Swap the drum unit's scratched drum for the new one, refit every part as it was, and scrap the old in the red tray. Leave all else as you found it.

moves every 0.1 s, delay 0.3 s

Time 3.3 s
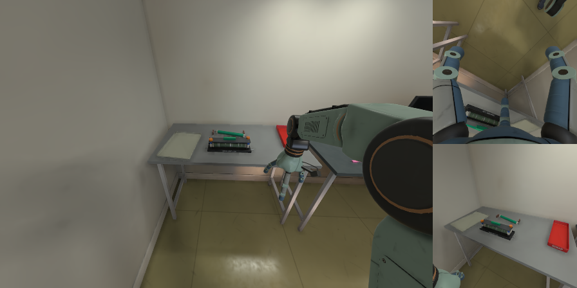C533 R572611353501600500401501489142t500418647i571541647m429541647e557520271 E493533

hold
B502500500
B507500499
B513501498
B520502497
B527502496
B534502496
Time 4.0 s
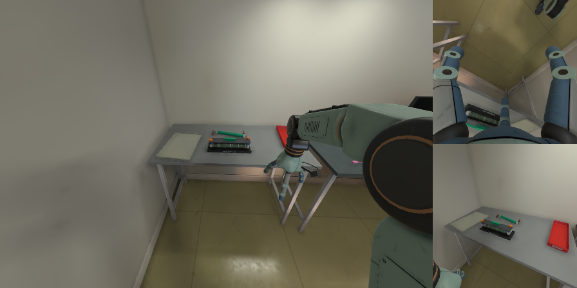C533 R571611353501600500401500489142t500418647i571541647m429541647e557520271 E493533

B540502495
B546503494
B550503493
B555503493
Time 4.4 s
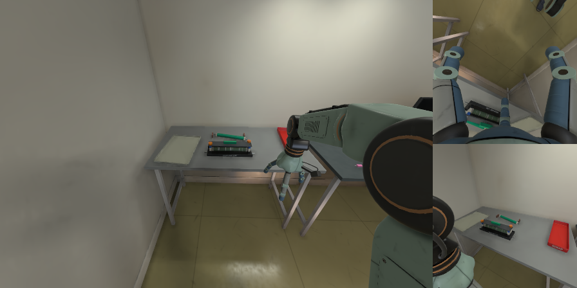C533 R571611353500600500401500489142t500418647i571541647m429541647e557520270 E493533

B558503492
B562504491
B565504491
B569504491
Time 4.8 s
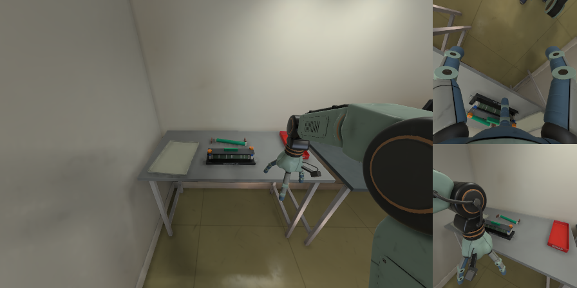C533 R572611352501600500401500489142t500418647i571541647m429541647e557520268 E493533

B570504491
B570504491
B572504490
B572504490
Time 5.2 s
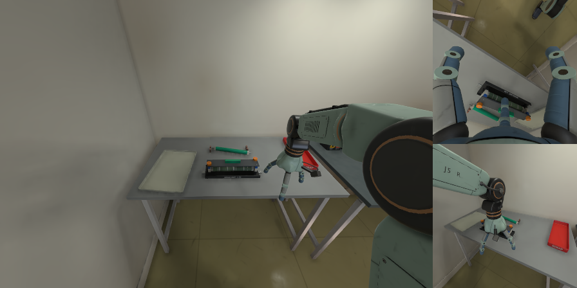C533 R572611352501600500401500489142t500418647i571541647m429541647e557520267 E493533

B571504490
B569504491
B566504491
B565504491
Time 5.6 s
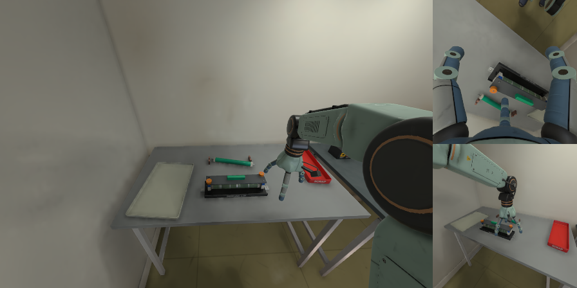C533 R572611352501600500401500489142t500418647i571541647m429541647e557520267 E493533

B563504492
B560503492
B554503493
B549503493
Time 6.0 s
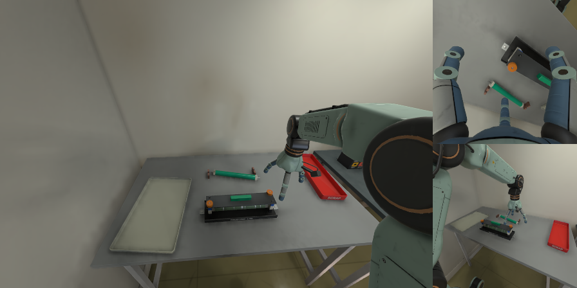C533 R572611353500600500401500489142t500418647i571541647m429541647e557520268 E493533

B544503494
B538502495
B532502496
B526502496
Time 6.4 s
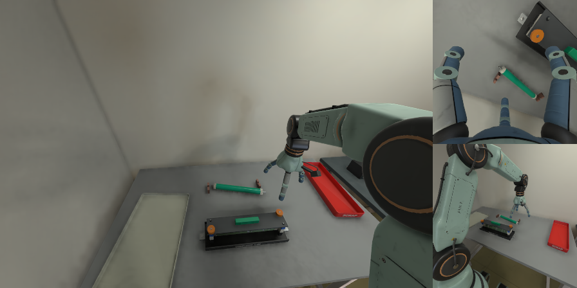C533 R572611353501600500401500489142t500418647i571541647m429541647e557520269 E493533

B520501497
B514501498
B507501499
hold
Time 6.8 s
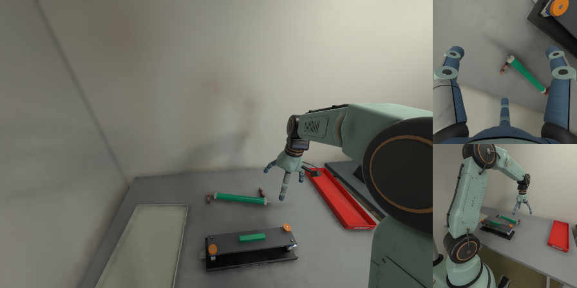C533 R572611352501600500401500489142t500418647i571541647m429541647e557520270 E493533

hold
hold
hold
hold
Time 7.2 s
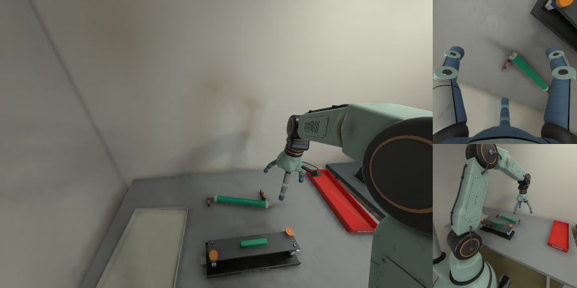C533 R572611353501600500401501489142t500418647i571541647m429541647e557520272 E493533

hold
E499503
E493521
E484549
E477574
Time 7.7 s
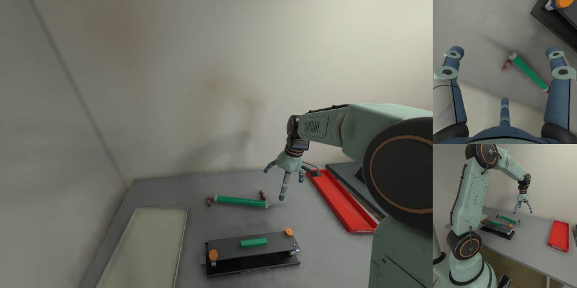C533 R571611353501600500401500489142t500418647i571541647m429541647e557520271 E493533

E474583
E478569
hold
hold
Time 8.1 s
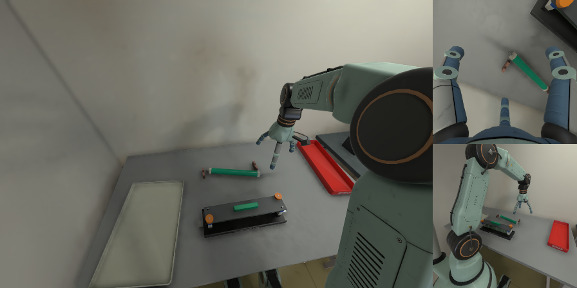C545 R563607359501600500402500482142t500418647i571541647m429541647e554515278 E490545

hold
hold
hold
hold
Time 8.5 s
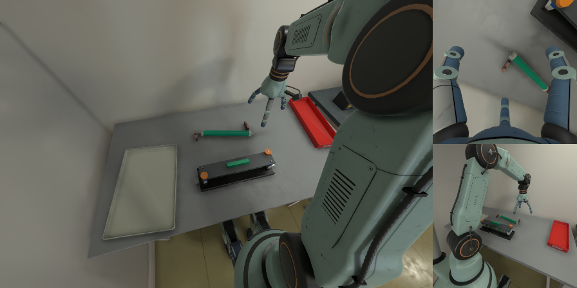C555 R555603366501600500403500476142t500418647i571541647m429541647e551512284 E486556

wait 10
R500498495500515500500t500511500i491495500m509495500
R500496491500530500500t500512500i490494500m510494500
R500496488500536500500t500511500i490495500m510495500
R500497488500537500500t500507499i491495499m509495499
R501497487500537500500t500506500i491495500m509495500
